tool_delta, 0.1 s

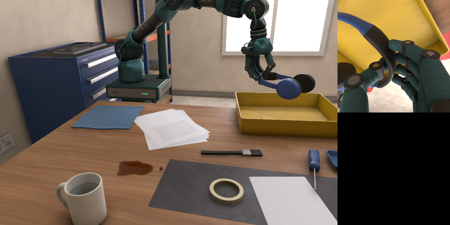R 358 255 975, 15 99 -4, -65 13 75, 6, tips 0 -15 144, 35 1 144, 12 8 146, -12 9 145, -35 2 145. Camera 436, -2 38 92, 100 4 0

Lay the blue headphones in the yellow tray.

R483499540501500498494t500526485i500497499m500488496r500491497l500498499
